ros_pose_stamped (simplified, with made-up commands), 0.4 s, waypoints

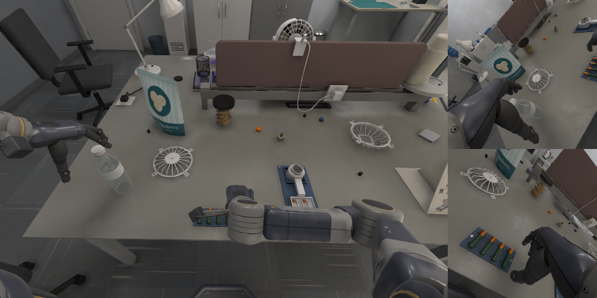R 368 -22 56, 0 -1 -100, 100 0 0, 42, tips 15 8 125, 15 86 126, 6 43 74, -10 41 66, -22 39 59. L 406 342 253, 0 0 -100, -91 42 0, 96, tips 15 12 123, 21 -106 124, 4 -106 125, -13 -107 122, -28 -104 102. Base. Head 0 48. Camera 109 8 625, 67 0 -74, 0 -100 1
right_pose: {position: {x: 0.3678, y: -0.0220, z: 0.0561}, orientation: {x: 0.707, y: 0.707, z: -0.001, w: 0.004}}
right_gripper: {position: 0.0421}
right_thumb: {thumb_x: 0.0145, thumb_y: 0.0078, thumb_z: 0.1246}
right_index: {index_x: 0.0148, index_y: 0.0863, index_z: 0.1256}
right_middle: {middle_x: 0.0060, middle_y: 0.0435, middle_z: 0.0744}
right_ring: {ring_x: -0.0098, ring_y: 0.0406, ring_z: 0.0657}
right_little: {little_x: -0.0217, little_y: 0.0394, little_z: 0.0594}
left_pose: {position: {x: 0.4061, y: 0.3419, z: 0.2531}, orientation: {x: 0.538, y: -0.843, z: 0.001, w: 0.001}}
left_gripper: {position: 0.0960}
left_thumb: {thumb_x: 0.0150, thumb_y: 0.0120, thumb_z: 0.1231}
left_index: {index_x: 0.0211, index_y: -0.1057, index_z: 0.1242}
left_middle: {middle_x: 0.0040, middle_y: -0.1062, middle_z: 0.1253}
left_ring: {ring_x: -0.0125, ring_y: -0.1069, ring_z: 0.1215}
left_little: {little_x: -0.0281, little_y: -0.1044, little_z: 0.1022}
base: {forward: 0.0000, left: 0.0000, turn_left: 0.000}
head: {pan: 0.002, tilt: 0.839}

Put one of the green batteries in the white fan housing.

right_pose: {position: {x: 0.3693, y: -0.0264, z: 0.0554}, orientation: {x: 0.707, y: 0.707, z: 0.001, w: 0.001}}
right_gripper: {position: 0.0422}
right_thumb: {thumb_x: 0.0146, thumb_y: 0.0077, thumb_z: 0.1246}
right_index: {index_x: 0.0148, index_y: 0.0865, index_z: 0.1256}
right_middle: {middle_x: 0.0060, middle_y: 0.0435, middle_z: 0.0745}
right_ring: {ring_x: -0.0098, ring_y: 0.0406, ring_z: 0.0658}
right_little: {little_x: -0.0216, little_y: 0.0394, little_z: 0.0595}
left_pose: {position: {x: 0.4081, y: 0.3365, z: 0.2543}, orientation: {x: 0.538, y: -0.843, z: -0.002, w: 0.000}}
base: {forward: -0.0050, left: 0.0104, turn_left: 0.002}
